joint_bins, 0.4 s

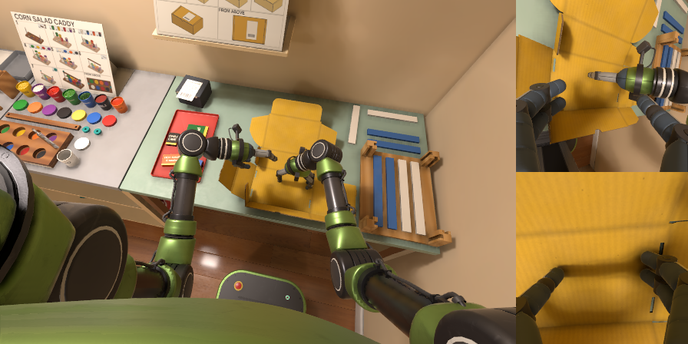R joints -15 13 75 39 -80 99, 526 -34 18, 0 -1 -100, 3 -100 1, 90, tips 0 -54 145, 12 53 147, -12 53 147. L joints 7 -6 112 72 -86 93, 493 95 189, 33 -49 -81, 4 -85 53, 84, tips 0 51 146, 12 -50 147, -12 -51 146. Torso joints 755. Base. Camera 93 15 891, 45 10 -89, 21 -98 0

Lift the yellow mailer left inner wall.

128 128 128 128 128 128 183 128 128 128 128 128 128 128 128 128 81 119 121 70 159 115 198 128 132 128 128 124 128 128 124 128 128 128 128 128
